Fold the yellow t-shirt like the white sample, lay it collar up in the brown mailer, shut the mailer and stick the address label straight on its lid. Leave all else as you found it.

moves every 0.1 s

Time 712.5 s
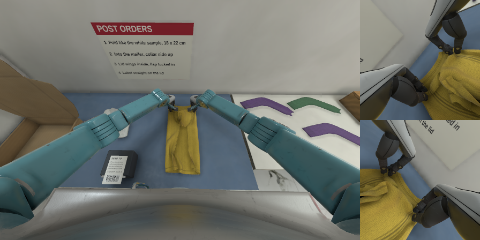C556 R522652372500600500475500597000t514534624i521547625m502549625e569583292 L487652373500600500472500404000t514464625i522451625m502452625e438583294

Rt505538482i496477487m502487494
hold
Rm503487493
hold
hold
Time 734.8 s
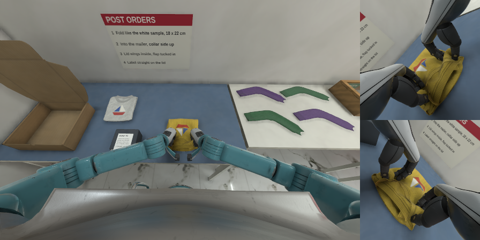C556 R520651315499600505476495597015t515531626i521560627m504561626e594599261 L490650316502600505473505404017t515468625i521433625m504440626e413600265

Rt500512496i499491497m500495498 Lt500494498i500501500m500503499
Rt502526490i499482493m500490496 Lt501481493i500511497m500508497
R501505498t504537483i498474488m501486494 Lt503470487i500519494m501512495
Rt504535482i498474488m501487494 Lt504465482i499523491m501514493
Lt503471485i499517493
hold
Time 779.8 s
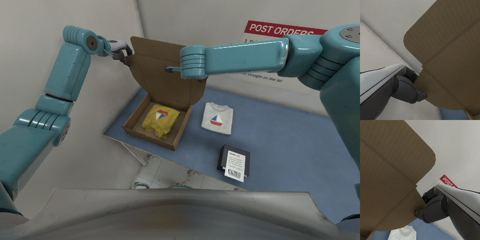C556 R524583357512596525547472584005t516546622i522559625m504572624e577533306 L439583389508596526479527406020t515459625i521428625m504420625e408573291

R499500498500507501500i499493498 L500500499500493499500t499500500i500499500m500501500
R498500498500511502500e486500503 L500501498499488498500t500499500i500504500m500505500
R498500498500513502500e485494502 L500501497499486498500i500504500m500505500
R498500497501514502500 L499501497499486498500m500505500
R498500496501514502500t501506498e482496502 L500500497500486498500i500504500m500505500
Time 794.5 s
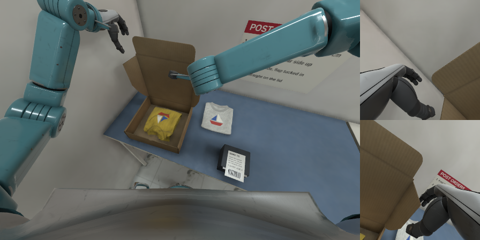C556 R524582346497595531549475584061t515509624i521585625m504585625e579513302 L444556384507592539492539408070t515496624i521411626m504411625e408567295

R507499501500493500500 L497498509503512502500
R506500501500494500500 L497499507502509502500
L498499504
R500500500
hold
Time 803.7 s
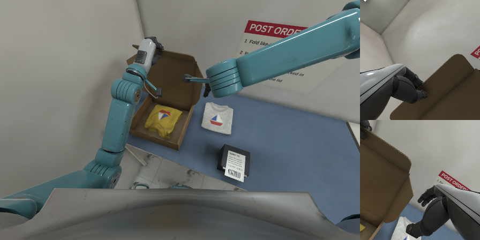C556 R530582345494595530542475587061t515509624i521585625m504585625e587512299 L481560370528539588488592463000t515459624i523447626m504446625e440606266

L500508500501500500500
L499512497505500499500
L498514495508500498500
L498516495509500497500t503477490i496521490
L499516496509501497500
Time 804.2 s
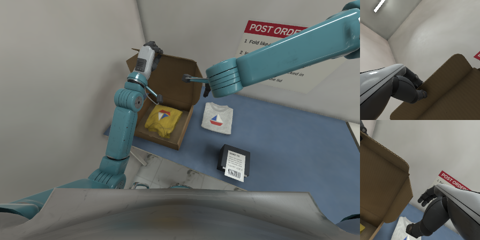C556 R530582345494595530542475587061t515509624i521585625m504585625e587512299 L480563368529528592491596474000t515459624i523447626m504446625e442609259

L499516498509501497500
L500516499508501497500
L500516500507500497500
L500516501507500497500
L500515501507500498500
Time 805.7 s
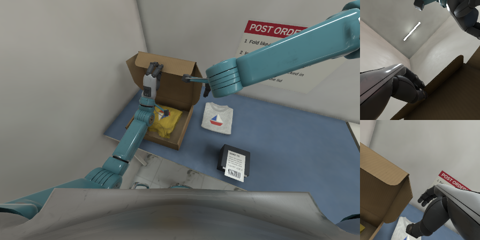C556 R530582345494595530542475587061t515509624i521585625m504585625e587512299 L480576366531483594505599516000t516460625i522448626m504447624e440608260

L502512505502500499500
L502513506501500499500
L502514507501500500500
L502514507501500500500
L502514507500500500500
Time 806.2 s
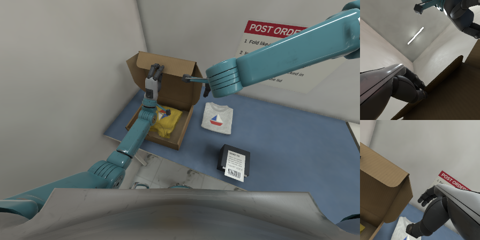C556 R530582345494595531542474587061t515509624i521585625m504585625e587512299 L480578368531475592508597524000t516460625i522447626m504446624e442606265

L503515506499500500500
L503515507499499500500
L503515507499500500500
L503515508499500500500
L503516508499500500500
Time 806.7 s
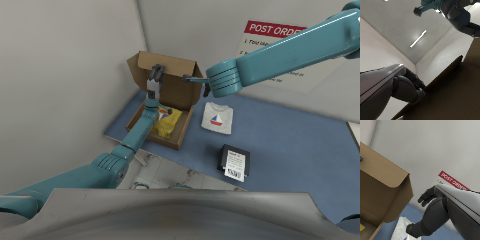C556 R530582345494595531542474587061t515509624i521585625m504585625e587512299 L481580370530468590510595530000t516460625i523446626m504445625e445603271

hold
Lt502474488i497520491m501509496
L501512503
hold
hold
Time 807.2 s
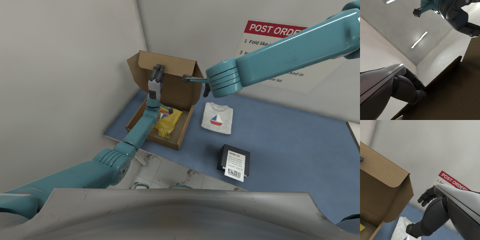C556 R530582345494595530542474587061t515509624i521585625m504585625e587512299 L481581371530466589511594532000t515459624i519444627m505443626e446602273

Lt501499499i501500500m500501500
Lt500510500
Lt502509500i500502499m500501499
Lt502510500i499505499m500504498
L500502502t499514500m500502499
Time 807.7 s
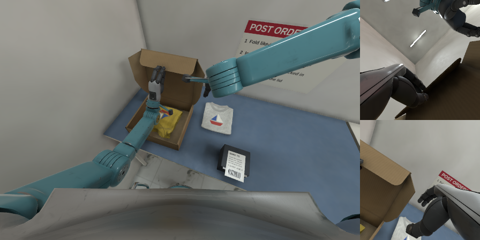C556 R530582345494595530542475587061t515509624i521585625m504585625e587512299 L481583371530469590510595529010t516467624i520442627m505442626e446602272

Lt497512500i500503499
hold
Lt498503501i500502500m500501500
hold
hold
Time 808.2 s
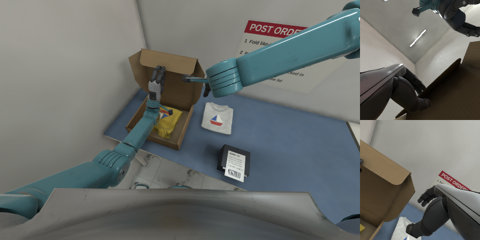C556 R530582345494595530542475587061t515509624i521585625m504585625e587512299 L481583371530470590510595529023t513479625i520441628m505441627e446602272

Lt500499500m500501499
Li500502499
Lm500501500
hold
Li500499500
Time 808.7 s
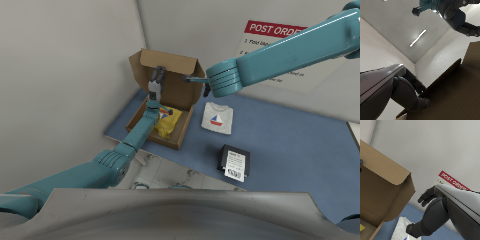C556 R530582345494595530542475587061t515509624i521585625m504585625e587512299 L481583371530470590510595529020t513478625i520443627m505442627e446602272

L500502502
L500503502i500499501
hold
L501502502i500501500
hold
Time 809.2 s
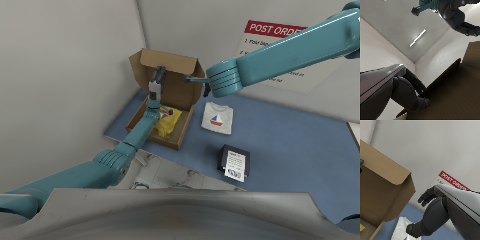C556 R530582345494595530542475587061t515509624i521585625m504585625e587512299 L482584372530470591510595528022t513477625i520440628m505440627e446602272

Lm500501500
Li500502500
Li500501500m500501500
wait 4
Lm500501500
hold
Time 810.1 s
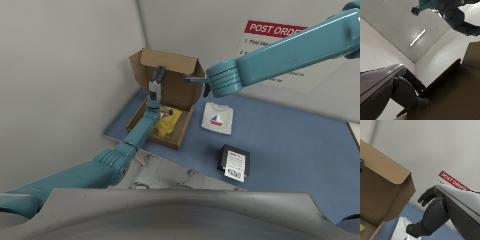C556 R530582345494595530542475587061t515509624i521585625m504585625e587512299 L482584372530470591510595528023t513477625i520440628m504440628e446602273

hold
Li500501500
hold
hold
hold
hold
hold
Li500501500
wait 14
Li500501500
hold
hold
hold
hold
hold
Li500501500
hold
Li500501500
Li500501500
Li500501500
Li500501500
Li501500500
Li501500500m500502499
L499499499499500501500i500501500
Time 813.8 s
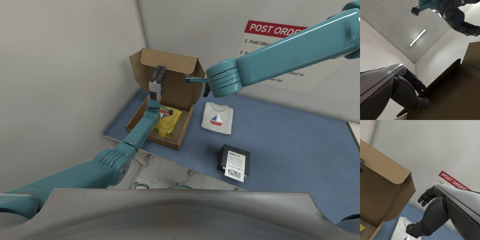C556 R530582345494595530542475587061t515509624i521585625m504585625e587512299 L482584372530470591510595528023t513477625i520439628m504440628e446602273

L497496495496500502500i499500500
L496493492493500502500i500499500
L496491490493500502500e484512477
L496490491493500503500m500500501e485509480
L496491492493500503500i500499500m500500501
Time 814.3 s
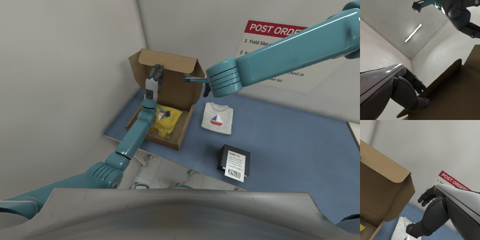C556 R530582345494595530542475587061t515509624i521585625m504585625e587512298 L480580368531482593505598517022t513477625i520440628m504440628e440607263

L497490492493500502500i500499500m500499500
L498490492492500503500m500500499
L498489493491500503500i500499500
L498488494491500503500
L498488494491500503500i500499500
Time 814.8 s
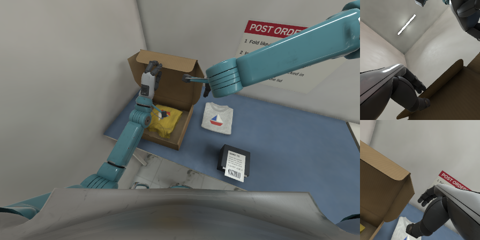C556 R530582345494595530542475587061t515509624i521585625m504585625e587512299 L479575364531499595500600501021t513477625i520443627m504440628e437610254

L497489493491500503500
L496490492490500503500
L495490491489501504500i500498500
L493491491487501504500i500498500
L490491490487500504500i500498500
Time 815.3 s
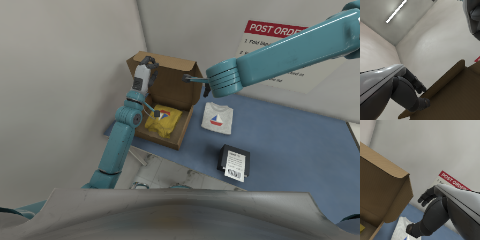C556 R530582345494595530542475587061t515509624i521585625m504585625e587512299 L476570359532520593493598481020t513477625i520446627m504440628e435611249

L489491489487500505500i500498501
L488492489487500505500t499501500
L490495491489500504500t499502499
L495498495
hold
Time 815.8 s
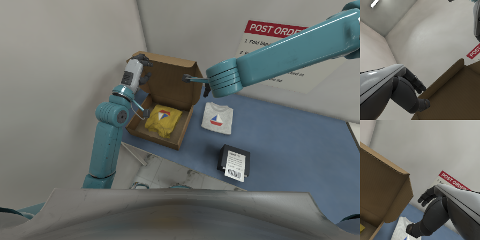C556 R530582345494595530542475587061t515509624i521585625m504585625e587512299 L471568355530537588487593465022t513479624i520443627m504440628e434611247

L500500501t500501500
hold
B499500499
B495506495
B487518487
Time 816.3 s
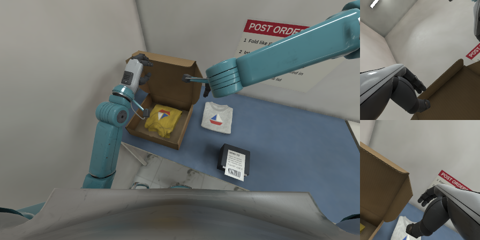C556 R530583344494595530542475587061t515509624i521585625m504585625e587512299 L471568355530537588487593465023t512480624i520443627m504440628e434611247

B479530478
B472540471
R498499498500500500500 B468545468
B468546467
B470543468
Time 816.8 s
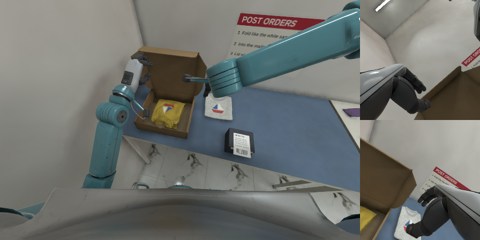C556 R530582345494595530542475587061t515509624i521585625m504585625e589512302 L472568355530537588488593465023t512480624i520443627m504440628e436611249

B475537473
B481527481
B490514490
hold
hold
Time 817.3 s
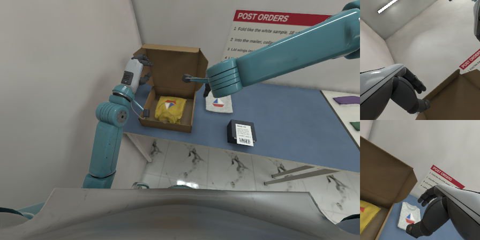C556 R530582344494595530542475587061t515509624i521585625m504585625e587512298 L472568355530537588488593465023t512480624i520443627m504440628e434611247

hold
hold
hold
hold
hold
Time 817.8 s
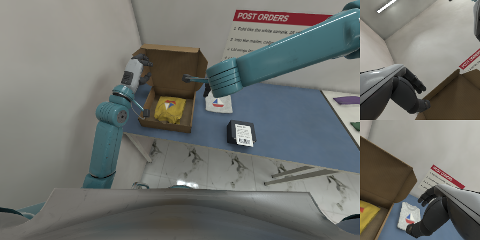C556 R530582344494595530542475587061t515509624i521585625m504585625e587512298 L471568355530537588488593465023t512480624i520443627m504440628e434611247

R503500509503498499500t500505500i500495500m500495500 L488503509497499500500t503492500i501506498m500510497
R506499517505496497500 L475506519495498500500
R507499522506495496500t500505500i500495500m500495500 L470508524494497500500t502492500
R507500522506495496500t500504500i500495500m500495500 L472509524494497500500t501494500
R507499520507495497500t500504500i500495500m500495500e504502499 L474507523494497500500t500494500
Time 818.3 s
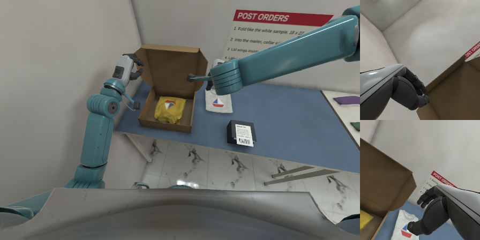C556 R533582354497592538534465587048t515515624i521578625m504578625e589514298 L459572365526545585489589456006t515470624i521449625m504449625e427609253

R507499519507495497500t500504500i500495500m500495500e504502499 L475506522493497500500t500495500
R506499519506495497500t500504500i500495500m500495500e505503499 L476506522493496500500t500494500
R507500519506495497500t500504500i500496500m500495500e506509500 L478506522494496500500t500494500
R506499519507495497500t500504500i500496500m500495500e510514500 L481506522494497501500t500494500
R506499518507495497500t500504500i500496500m500495500 L483505521494497501500t500494500
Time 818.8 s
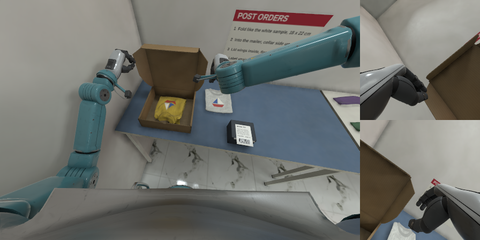C556 R536581364498587549523453585036t516520624i521571625m504570625e592517298 L447575377521555581491583445000t515462624i521449625m504449625e422605262

R505500517507495497500t500504500i500496500m500495500 L484505521493497500500t500495500
R505500516506495496500t500504500i500496500m500495500e505509500 L486504520493497500500t500497499i500502500
R505499516506495496500t500504500i500496500m500495500e508515500 L489503520494497500500t501489496i499508497m500504499
R505499515507495497500t499504500i500496500m500495500 L492503519494497500500t502481492i499514494m500507497
R505500515506497498500t499504500i500496500m500495500 L493503519495498500500t502479491i499515493
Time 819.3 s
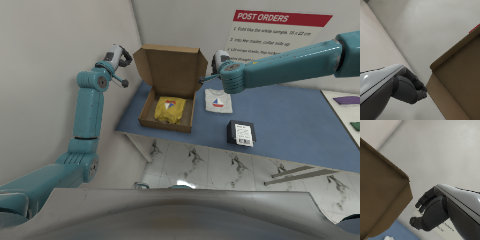C556 R539581373498581558513442581023t515526624i521565625m504563625e596523298 L441578387518564575495576436000t515458624i522451625m504452624e421600272

R503500515505499499500t500504500i500496500m500495500 L494503519497499500500t502488495i499508496m500503498
R501499515505501500500t500505500i500496500m500495500 L494502519498500500500t501498499i498501499m500499500
R501499514505501500500t500505500i500495500m500495500 L495502519497500500500t501501500i497498500
R501499514505501499500t500505500i500495500m500495500 L496502519t501501500
R500499514505500499500t500505500i500495500m500495500e493504504 L497502519498500499500
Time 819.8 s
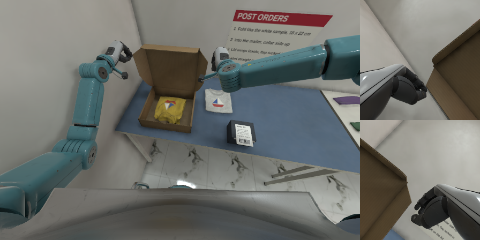C556 R540580381500576565513435575009t515533624i521558625m504555625e594527299 L439579397518567572495574432000t514458623i522449625m504450625e420593280

R499500513505500499500t500505500i500495500m500495500e491504505 L498501518498500499500i500502500
R498500512505501499500t500505500i500495500m500496500 L500501518497500499500
R498499512505501499500t500505500i500495500 L502501518497500500500
R498499511504501500500t500505500i500495500 L503500517498500500500
R499500507t500505500 L502500511
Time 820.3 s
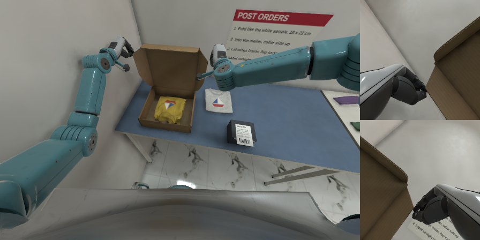C556 R539579388502570571513429570000t515539625i521552626m504550626e590529302 L439579406518570569496571429000t514458623i522450625m504450625e422586288

R500500503501500500500t500503499i500497499m500499499 L501500504
Rt501510496i500492497m500497498
Rt501511496
Rt500505499i500496499m500499500
Rt500503499i499497499
hold
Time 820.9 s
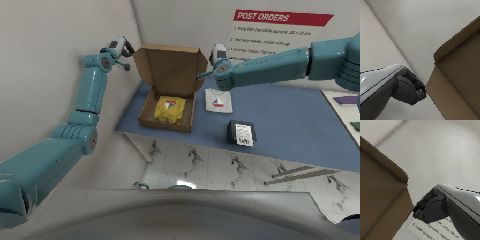C556 R539579388502570571513429569000t515542624i522551626m504549625e590529302 L439579406518570569496571429000t514458623i522450625m504450625e422586288

Rt500502499i499497499m500500499
Ri500499499m500500499
Rt501504499
hold
Rm500500501
hold
Rt501504499
Rt501503499i500501500 L501500499
R496499501 L503499497499500499500
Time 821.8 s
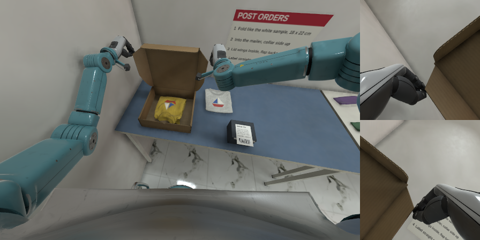C556 R539579388502570571513429569000t514539625i521548625m504549625e590529302 L439579406518570569496570429000t514458623i522450625m504450625e422586288

R493497500t500503499 L506499495499500497500
R492497500 L507499494499500497500
R492498499 L507499494499500497500
R494499499500500501500 L506499494
R495500498 L506500494500501498500
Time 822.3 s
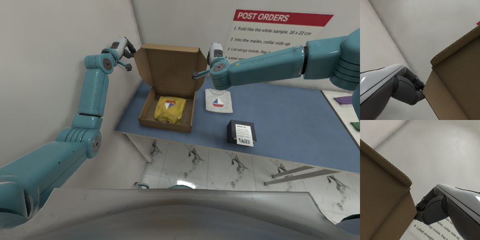C556 R535578388501570571513429569000t514539624i521548625m504549625e588529303 L443579403522570568499570428000t514459623i522450625m504451624e424588287

R496500497500500502500 L505501494
R496500497501500502500e497499501 L504500494500500498500
R497500497501500502500 L504500494
R496500497500500502500 L505500494500500498500
R496500497500500502500 L505500494500500498500
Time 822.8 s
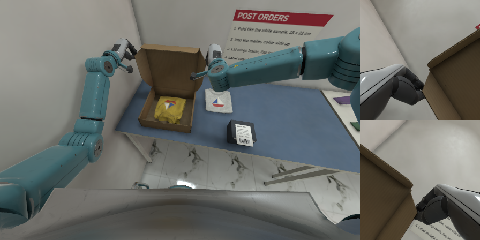C556 R533579386499570572516429569000t513539624i521548625m504549625e587530303 L445579400524570568501570428000t514459623i522450625m504450624e425591284

R495500497500500502500 L505500495499500498500
R494501497500500502500 L505501495499500498500
R494501497500500502500 L505501495500500498500e500503496
R493500497501500502500i501502500 L506500494500500498500e498503496
R492500497501500502500 L506500495499500497500e498502496
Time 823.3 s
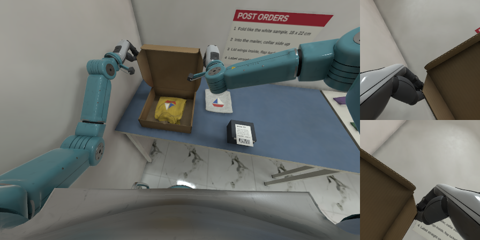C556 R530579385496569572518429568000t513539624i521548625m504549625e586531303 L448579397527569567503569428000t514458623i522450625m504450625e426593283

R492501498500500502500 L506501495e501503497
R494501498500500502500i500502500 L506501496500500498500e503503497
R495501498500500502500t502507497i500499499m500499499 L506501496499500498500t501498500i499502499
R495500498499500502500t502513495i499495497m500497498 L505500497
R495500499498500502500t503521492i499490495m501494497 L505500498498500499500t502489496i498508497m500504499
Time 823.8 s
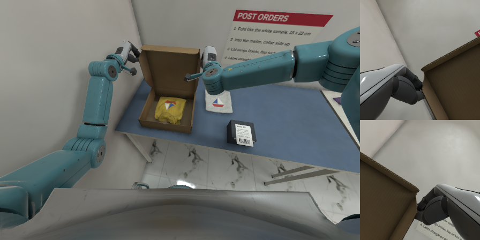C556 R527579384494569572521431569000t513541624i521547624m504549624e584532304 L450580395529569566506568426000t514458624i522450625m504450625e427594281

R495500499t504524489i498487493m501493496 L505500498498501499500t504479491i498515493m501507497e497499501
R496500499499499501500t505525489 L505499498498501499500t505476489i498516492m501508496e493497501
R495500499498499502500i497488493 L504500498498501499500i499516492e494497501
Ri498486493 L504500498498500499500t505478490e498498501
R497500500499499501500 L504500498498500499500
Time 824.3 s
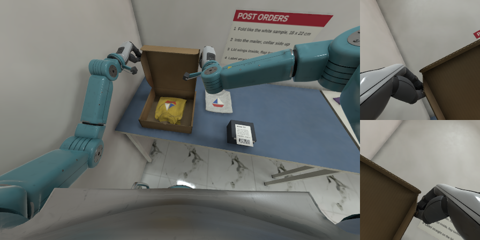C556 R526580383492571570522433571000t513544623i522548625m505549625e584532304 L452580394531571563507565424000t513456623i521451625m505451625e425593282

R497500500499499501500
hold
Rt503514494i498491496m500495497
Rt502506498i499497499m499498499
Rt501499500i499501500m499500500
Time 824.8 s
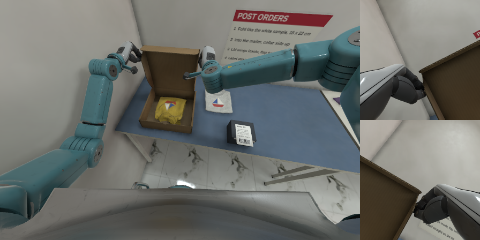C556 R525580383491572569522434571000t513544623i522549625m504550625e584532304 L452580394531571563507564424000t513456623i521451625m505451625e425593282

Rm499500500 L502500500m500507496
R498500498 L502500498499501500500t503485493i499511495m499505497
R498501493499499501500t501501499 L501501493498501500500t502493497i500506498m499502499
R497502488497499502500i501500500 L500503488497500500500t501501499i501500500m499499500
R496503485496498503500 L500503486497500499500t501503500m500498501
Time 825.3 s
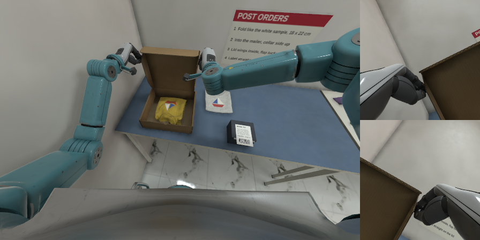C556 R525580380489573567523436573000t513542623i522550625m503550625e585532304 L452581390531573560507562422000t513457623i522450625m503450625e424594280

R496504485496498502500m501499500e505496498 L500504486496500499500i500499500
R496505485496499502500i500499500e502496499 L499505486496501500500
R496505485496499502500 L499506485496501500500i500501500m501500500
R496506485496499502500 L499506485495501500500t501499500i500501500
R497507484496499501500i499498499 L499507485495501500500t501497499i500503499m500502499
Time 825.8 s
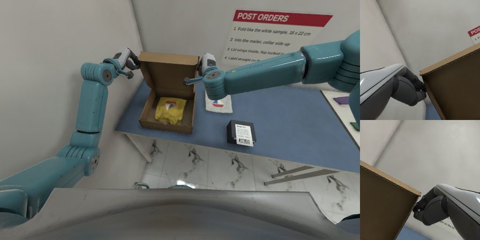C556 R523583372486577562524442578000t514542623i522551626m504550625e588531303 L451583383532577555507556417000t513459623i522449626m504449626e422597276

R496509484495499501500t500502500 L499508484495502500500t501499500i500502499m500501499
R496509484495499501500 L499509484495502500500
R496510484495500502500e501500500 L499510484495501500500t501499500
R497511484495500502500 L499510484495501501500m500501500
R497511484495499501500i500498499 L499511484495501501500
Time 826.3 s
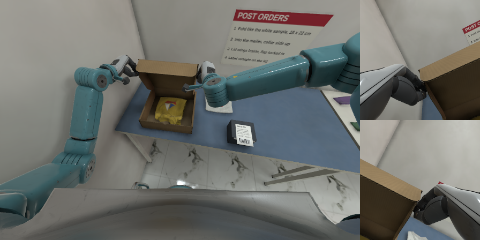C556 R522587363483581556525449582000t513542623i521551625m504550625e589531302 L450587374532582548505549413000t514458623i522449625m504450625e419599271

R497511485495499501500 L499511485495501500500
R497512485495500502500 L499512486495501500500i499502499m501501499
R497512485495500502500t501502500 L499513486495502500500t501498500
R497513486495499502500e500503500 L499514486494502501500
R497514487495499501500 L498514487494501501500
